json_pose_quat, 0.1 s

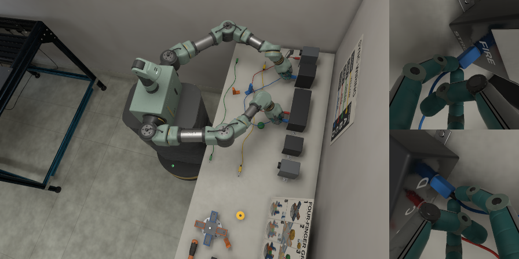R 675 49 52, 49 -5 -87, -87 8 -50, 17, tips 0 28 102, 10 5 147, -9 5 147. L 700 338 50, 49 -5 -87, 87 -8 49, 14, tips 0 -28 100, 8 2 144, -9 0 145. Base. Camera 563 -563 1437, -24 32 -91, 96 19 -19
{"right": {"position": [0.675, 0.049, 0.052], "rotation": [0.172, -0.652, 0.714, -0.190], "gripper": 0.017, "thumb": [0.000, 0.028, 0.102], "index": [0.010, 0.005, 0.147], "middle": [-0.009, 0.005, 0.147]}, "left": {"position": [0.700, 0.338, 0.050], "rotation": [0.189, 0.713, 0.653, 0.170], "gripper": 0.014, "thumb": [0.000, -0.028, 0.100], "index": [0.008, 0.002, 0.144], "middle": [-0.009, 0.000, 0.145]}, "base": [0.000, 0.000, 0.000]}

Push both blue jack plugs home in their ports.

{"right": {"position": [0.676, 0.049, 0.053], "rotation": [0.172, -0.652, 0.714, -0.191], "gripper": 0.000, "index": [-0.005, -0.002, 0.139], "middle": [0.004, -0.002, 0.140]}, "left": {"position": [0.703, 0.337, 0.052], "rotation": [0.192, 0.713, 0.652, 0.172], "gripper": 0.018, "index": [-0.011, 0.006, 0.133], "middle": [0.008, 0.008, 0.133]}}
